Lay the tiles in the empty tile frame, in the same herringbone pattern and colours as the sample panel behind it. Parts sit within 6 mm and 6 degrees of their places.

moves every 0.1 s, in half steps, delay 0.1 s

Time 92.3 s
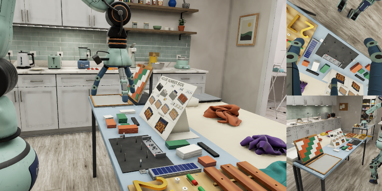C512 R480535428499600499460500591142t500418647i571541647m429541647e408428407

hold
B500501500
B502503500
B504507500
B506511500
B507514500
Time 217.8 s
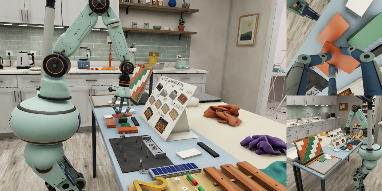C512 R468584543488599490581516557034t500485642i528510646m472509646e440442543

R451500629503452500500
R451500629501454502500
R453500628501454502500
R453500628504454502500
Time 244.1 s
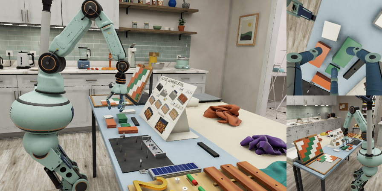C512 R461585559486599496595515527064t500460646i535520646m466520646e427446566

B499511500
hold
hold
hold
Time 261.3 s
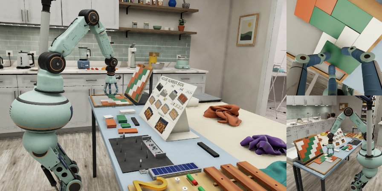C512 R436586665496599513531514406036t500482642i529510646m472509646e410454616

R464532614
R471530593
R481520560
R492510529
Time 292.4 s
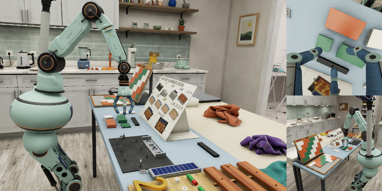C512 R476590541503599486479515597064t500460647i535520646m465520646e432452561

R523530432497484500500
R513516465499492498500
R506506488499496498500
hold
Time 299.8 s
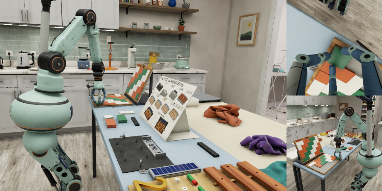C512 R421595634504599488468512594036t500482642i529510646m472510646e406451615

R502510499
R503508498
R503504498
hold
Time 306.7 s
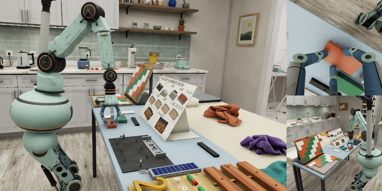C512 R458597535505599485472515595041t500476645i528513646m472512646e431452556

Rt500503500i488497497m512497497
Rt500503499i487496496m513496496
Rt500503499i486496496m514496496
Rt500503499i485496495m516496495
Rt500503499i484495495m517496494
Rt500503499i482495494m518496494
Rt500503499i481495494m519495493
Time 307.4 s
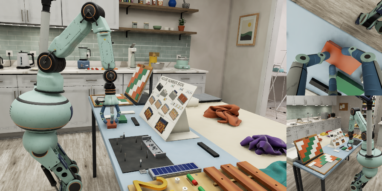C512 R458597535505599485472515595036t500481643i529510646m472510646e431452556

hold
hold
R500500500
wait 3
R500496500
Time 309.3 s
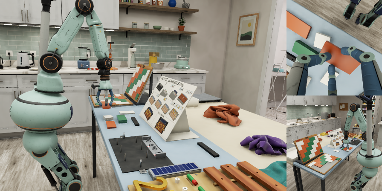C512 R441584583505599485470516594034t500484642i528509646m472508646e411439585

R455502618
R457502617
R455502618502498503500
R455504618
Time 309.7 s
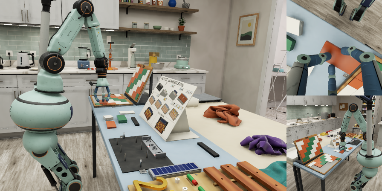C512 R431584609505599485470516594034t500484642i528509646m472508646e406441597

R455508618
R454520617
R454528617504498502500
R456532610
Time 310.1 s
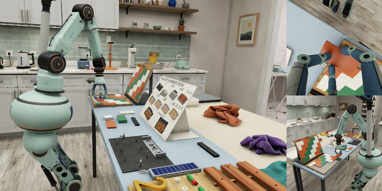C512 R423586631505599485469516594034t500484642i528509646m472508646e403445608

R462532595
R473524566
R487512535
R495504514
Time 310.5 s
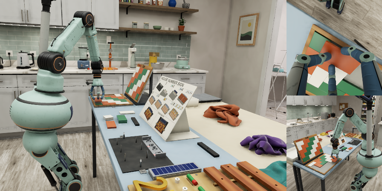C512 R415593651505599486468515594034t500484642i528509646m472508646e400453622

hold
hold
hold
hold
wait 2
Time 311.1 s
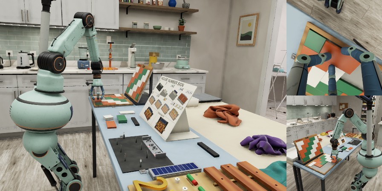C512 R414593652504599486468514594034t500484642i528509646m472508646e400453622

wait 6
R500504500497502500500
R503508500496502498500
R501510502
R500510500
R502510499
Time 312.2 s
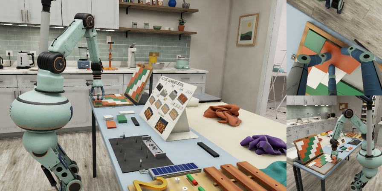C512 R414595652505599484469516594034t500484642i528509646m472508646e400455624

R502510499
R502506496
hold
R502500496
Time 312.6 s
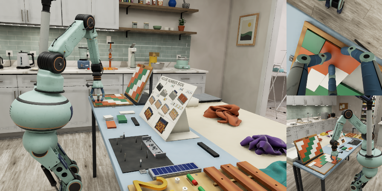C512 R415597652505599484469516594034t500484642i528509646m472508646e401456625

R502500499
Ri481496493
hold
hold
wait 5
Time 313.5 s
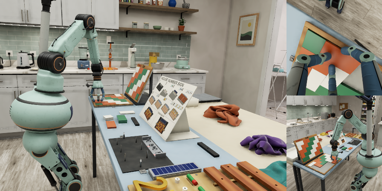C512 R415597652505599485469516594034t500484642i529509646m473509646e401456625

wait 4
R500500497t500498500i484495494m515495494
R502498496t500486503i496501498m504502498
R502494496t500471505i512511501m487511501
R502486493500502500500t500466503i519515500m480516500
R505470484500508500500t500476501i518516500m481516501
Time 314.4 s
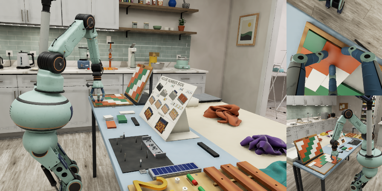C512 R415596651505599485469516594056t500463647i533515647m468514646e401455623

R511456466500516500500
R522454434500528500500i504505500
R531464410500540500500i501501500m499501500
R536480396500546500500
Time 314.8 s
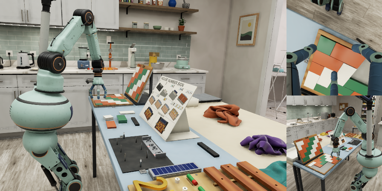C512 R419587640503599484485516598092t500446647i547527647m453527647e402446611

R538494389498548501500
R538498387498550501500
R538500389499548498500
R538500387499548498500
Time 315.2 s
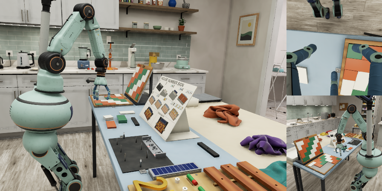C512 R427585616496599485522515596092t500446647i547527646m453527647e408442598

R538500387498548501500
R538502387497550500500
R540502385499550498500
R540508385499548498500
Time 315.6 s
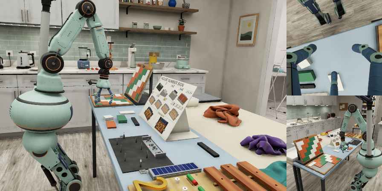C512 R435585591491599488556516581092t500446647i547527646m453527647e414441584

R538516389497548500500
R536524396497546500500
R533526409497540500500
R522520437499526498500
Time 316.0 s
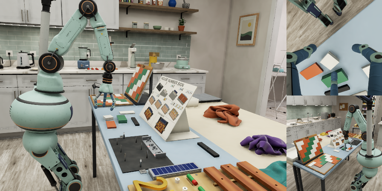C512 R442589568487599492581516557092t500446647i547527646m453527647e423445572

R513512467499512498500
R506504488
R502502496498502501500
hold
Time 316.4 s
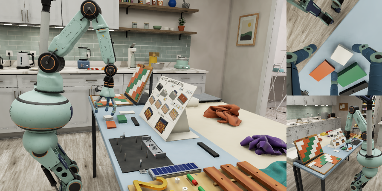C512 R445591561486599493586515549092t500446647i547527646m453527647e425446569

hold
R500516503t500506500i495497500m505497500
R500532503499498498500t500512500i489494500m510494500
R501530502t500512500m510494500
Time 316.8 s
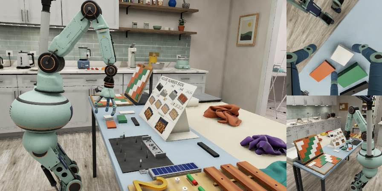C512 R444594561486599492586516549087t500449647i545526646m455526647e429449570

R500518500t500512500i490494500m510494500
R500508500t500512500i490494500m511494500
Rt500512500i490494500m511494500
R500500500t500512500i490494500m511494500
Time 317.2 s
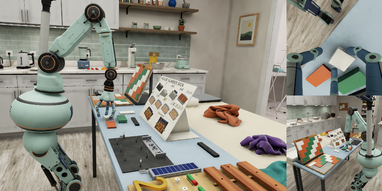C512 R445597561486599492586516549056t500465647i532518647m468518647e431451570

Rt500504500i499500500m502499499
Rt500501499i494498498m506497498
Rt500500498i493497497m508497497
R499502498t500505498i490495497m510495497
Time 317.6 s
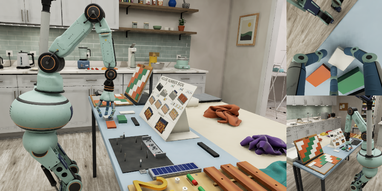C512 R445597561487599492586516549046t500472646i529516646m471515647e431451570

hold
hold
Rt500501500
R498502501
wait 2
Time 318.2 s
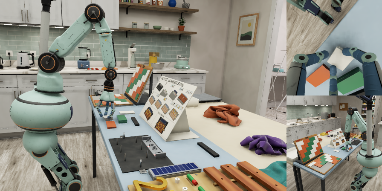C512 R445597561487599492586516549041t500477645i528513646m472513646e431451570

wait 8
R499498498
R500490503
R496472518i491498498m509498498
R495454539502502499500t500501500i490498498m510498498
R492448575t500502499i489497497m511497497
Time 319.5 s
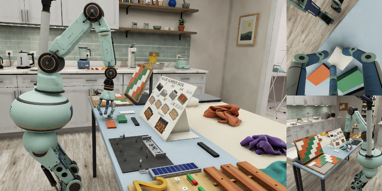C512 R444593564487599492586516549041t500477645i528513646m472512646e425446572

R488450605500504500500t500503499i488496496m513497496
R485466621501504502500t500503499i487496496m514496496
R487482627503504500500t500503499i485496495m515496495
R487492627503506500500t500503499i484496495m516495494
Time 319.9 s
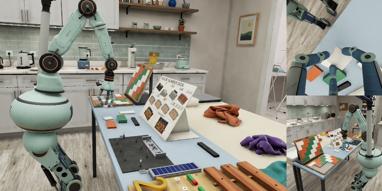C512 R442584587487599492587515547038t500480644i529512646m473511646e416442584

R485498631503506500500t500503499i483495494m517495494
R483500632i482495494
R486500632503504500500m518496494
R487500629503506500500
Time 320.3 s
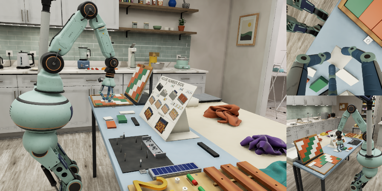C512 R439583615487599492589515544035t500483643i528510646m472509646e413444596

R487500629503506500500
R487500629
R485500628504504502500
R485500631503506500500
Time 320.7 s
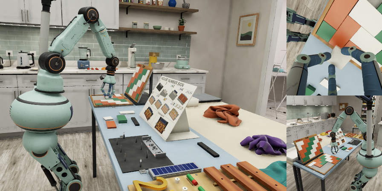C512 R436583643487599493590515541035t500483643i528510646m472508646e412450610

R485500628503506500500
R485502628
R487502629503504500500
R487504629503506500500
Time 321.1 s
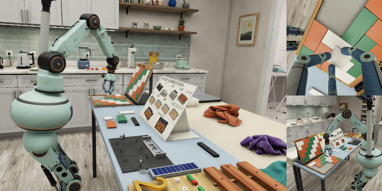C512 R432583671487599494592514537035t500483643i528510646m472508646e410460624

R485508628
R485520628502504499500
R487530627502504499500
R489536620503504500500
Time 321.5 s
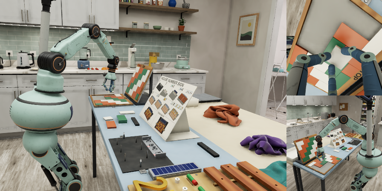C512 R429586700487599495593514534035t500483643i528510646m472508646e407478639

R491534603503504500500
R494526571
R495514536502502499500
R501506514
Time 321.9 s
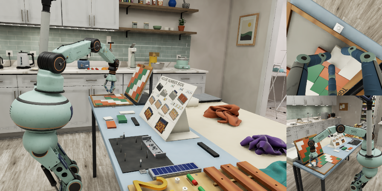C512 R427593719487599495594514532035t500483643i528510646m472508646e405496647

R502502503
hold
hold
hold
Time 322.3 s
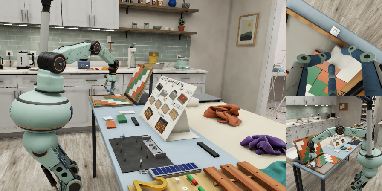C512 R427593719487599496594514532035t500483643i528510646m472508646e405497647

hold
hold
R500498500
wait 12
R507506502498498507500
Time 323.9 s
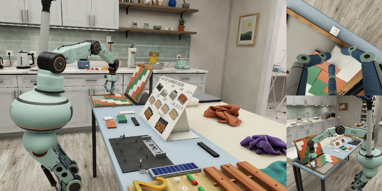C512 R427593719487599496594514532035t500483643i528510646m472508646e406497647

R510510503496496511500
R507514502
R501512502
R500512500
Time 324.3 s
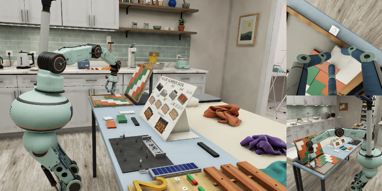C512 R429595720482598493593519533035t500483643i528510646m472508646e407504648

R502510499
R504508499
R504504499
hold
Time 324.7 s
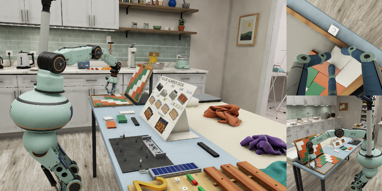C512 R429597720482598494593519533035t500483643i528510646m472508646e408506649

hold
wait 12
Ri483494494m516496494
Rt500496501i487497496m513499496
R497498500t500482504i501505500m500507500
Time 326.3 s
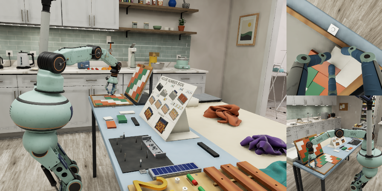C512 R429597720482598494593519533034t500483643i528509646m472507646e408505648

R497494500t500468504i514516501m485516501
R500488497t500469502i518517500m481518500
R507474482t500480500i517513500m482513500
R513460462m491507499
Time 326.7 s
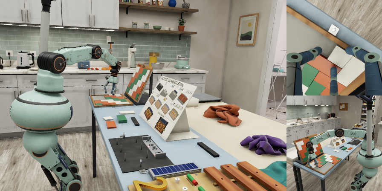C512 R429595719483598494593519533080t500451647i541523647m459523647e408501647

R524452430i503502500
R534454403m499501500
R540466385
R541482380499502498500
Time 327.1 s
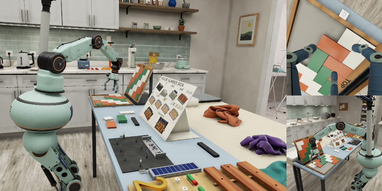C512 R435585702483598494593518533092t500446647i547527647m453527646e412478636

R541494380
R541500380
R542502381
R542500381
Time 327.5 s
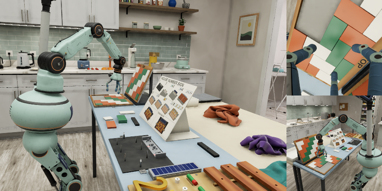C512 R444584675483598495593518532092t500446647i546527647m453527647e417465622

R542500381499500498500
R542500381
R542500378
R542502381499500498500
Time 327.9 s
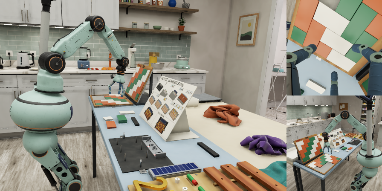C512 R453584649483598495593517532092t500446647i546527647m453527647e422457609

R542506381
R542512381
R542524381
R542538381499500498500
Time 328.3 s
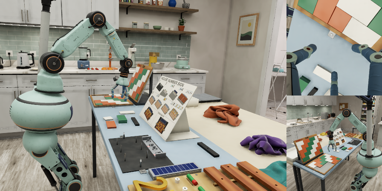C512 R462586622484599495593517532092t500446647i546527647m453527647e427455596

R539544391
R535542405
R522532434
R513516467498502497500
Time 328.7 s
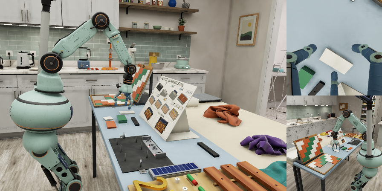C512 R470595600484599496593517532092t500446647i546527647m453527647e435459588

R503506488
R500502497
hold
hold
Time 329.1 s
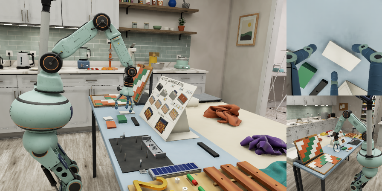C512 R471596597485599495594516531092t500446647i546527647m453527647e436460587

R497510500t500506500i495497500m505497500
R496520501500502500500t500512500i490494500m510494500
R497518500t500512500i490494500m510494500
R499512498500502500500t500512500i490494500m510494500
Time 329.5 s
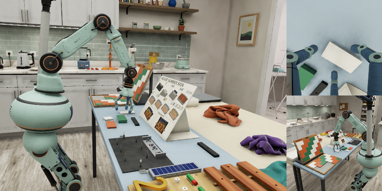C512 R470599597485599495594516531077t500454647i540523647m459524647e437461588

Rt500512500i489494500m510494500
R500502500t500512500i489494500m510494500
Rt500512500i489494500m511494500
Rt500511500i499499500m511494500
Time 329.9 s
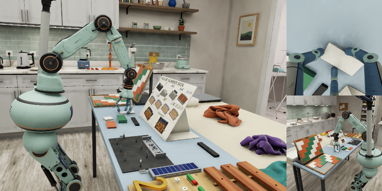C512 R470600597485599495594516530050t500469647i529517647m470517647e438462588

Rt500501499i496498498m504498498
Rt500500498i492497497m507497497
Rm505498497
Rt500505499i488495497m509496497
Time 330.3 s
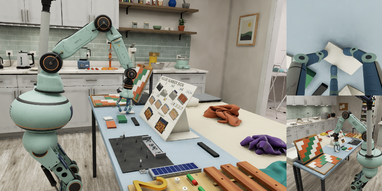C512 R470600597485599495594516530044t500474645i529515646m472514646e437462588

Rt500506499i487495497m511496497
Ri487495496m512496496
Rt500504499i486495496m514496496
Rt500503499i485495495m515495495
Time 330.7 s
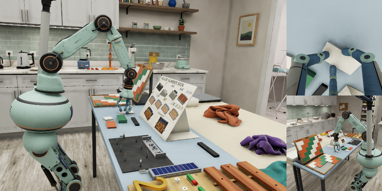C512 R470600597485599495594516530038t500480644i528512646m471512646e438462588

Rt500503499i484495495m516495495
Rt500503499i482495494m517495495
Rt500503499m518495494
R500496500t500502499i481495493m519495494
